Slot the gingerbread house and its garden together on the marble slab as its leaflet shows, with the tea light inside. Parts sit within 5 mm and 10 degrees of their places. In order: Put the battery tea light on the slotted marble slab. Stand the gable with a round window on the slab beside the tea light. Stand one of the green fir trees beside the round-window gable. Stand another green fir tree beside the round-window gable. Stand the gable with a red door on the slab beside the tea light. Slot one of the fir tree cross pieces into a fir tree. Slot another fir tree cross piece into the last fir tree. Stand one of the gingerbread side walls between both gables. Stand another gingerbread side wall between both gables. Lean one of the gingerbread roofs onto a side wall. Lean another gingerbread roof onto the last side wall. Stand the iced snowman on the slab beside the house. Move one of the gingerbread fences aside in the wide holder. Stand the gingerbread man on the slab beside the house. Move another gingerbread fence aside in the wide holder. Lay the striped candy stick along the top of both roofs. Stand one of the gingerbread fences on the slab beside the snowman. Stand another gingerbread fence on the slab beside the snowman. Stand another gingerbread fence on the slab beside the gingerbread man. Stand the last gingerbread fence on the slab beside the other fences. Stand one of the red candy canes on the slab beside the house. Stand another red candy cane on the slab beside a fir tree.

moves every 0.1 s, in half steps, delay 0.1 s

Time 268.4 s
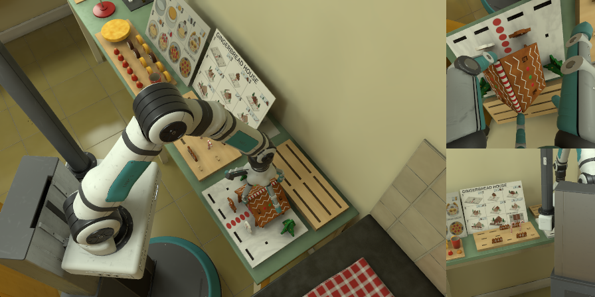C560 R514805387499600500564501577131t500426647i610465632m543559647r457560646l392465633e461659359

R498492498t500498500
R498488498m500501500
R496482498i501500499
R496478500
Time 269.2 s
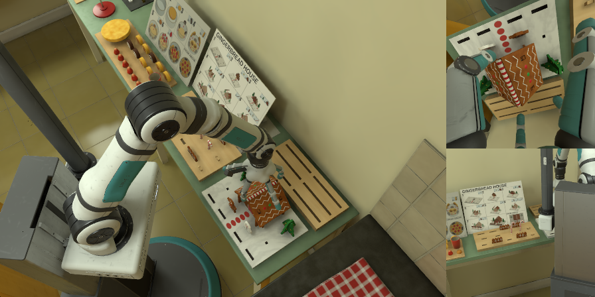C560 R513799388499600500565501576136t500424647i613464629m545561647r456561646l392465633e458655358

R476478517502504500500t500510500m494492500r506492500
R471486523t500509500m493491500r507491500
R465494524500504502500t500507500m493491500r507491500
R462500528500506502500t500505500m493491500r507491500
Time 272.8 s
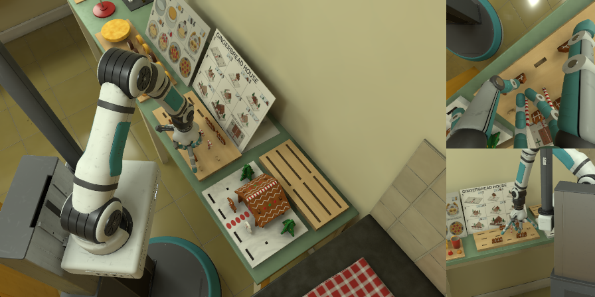C560 R449825441497600506585500552016t500484646i611464631m509513646r491513647l387463629e435670397

R500500498
hold
hold
R498500498
hold
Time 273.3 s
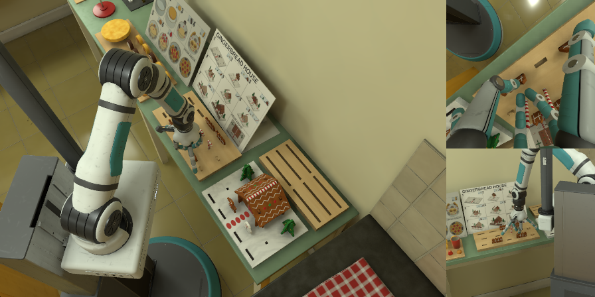C560 R449826441497600507585499552016t500484646i611464631m509513646r491513647l387463629e435670397

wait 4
R500498498
hold
hold
R500506496
R500514496
R500524498500500502500
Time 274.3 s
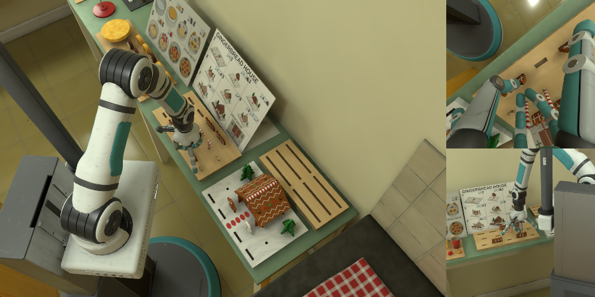C560 R449827441497600507585499552016t500484646i611464631m509513646r491513647l387463629e435671398

R500528498t500501500i502500498m500499500r501499500
R500522498t500502499i501500499r501498499l500500501
R500512498t500505497i499500500m498496498r503496497l504501503
R498504498t500502500i502499498m499499500r502498500l501500500
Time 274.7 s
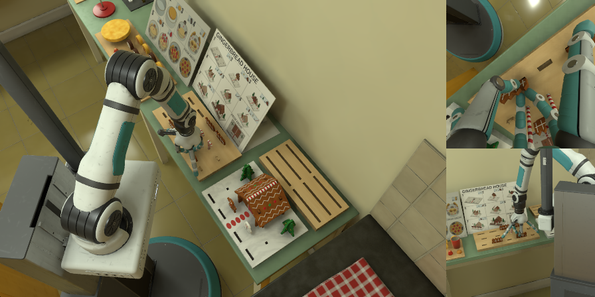C560 R450832441496600506585501552014t500485646i611464631m509513646r491512647l387463629e437675400

Rt500502501m498497501r502498501
Rt500501502r501498501l496499496
Rt500503501m497497500r503496500
Rt500504500m496496500r503496500
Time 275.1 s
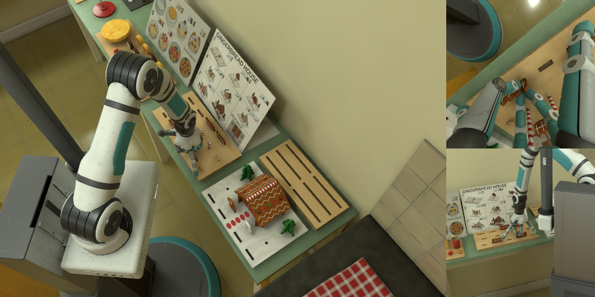C560 R449833441496600506585500552009t500488646i611464631m508510647r493510647l392464633e437676400

Rt500499500m496495500r500500499
Rt500504497m497497497r503497497l496499496
Rt500509495i499500501m495494494r505494495l499500499
Rt500514492i495502504m494492492r508491493l502501502
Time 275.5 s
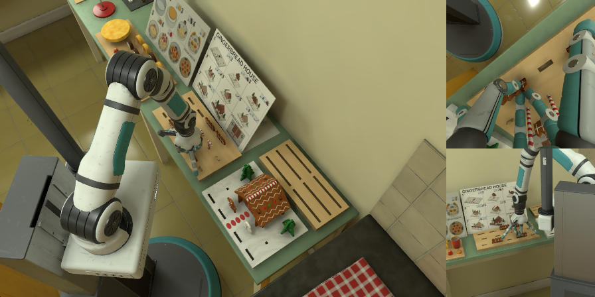C560 R449833441496600506585500552006t500488647i611464630m506508648r493509647l391465633e437676400

R500498500t500512493i493502506l504501504
R500490500i494502505r507490494l505501504
R500478498i494502505l505501503
R501460492i494502504l504502503
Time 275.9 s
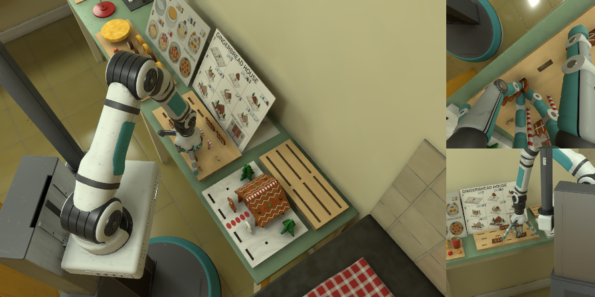C560 R450832441496600506585500552004t500490646i606466636m507508646r494508646l396466637e437675400

R506444485r507490493l504502503
R516430466i497501502m493492494l505502503
R527424443i495502503l504501502
R540436420
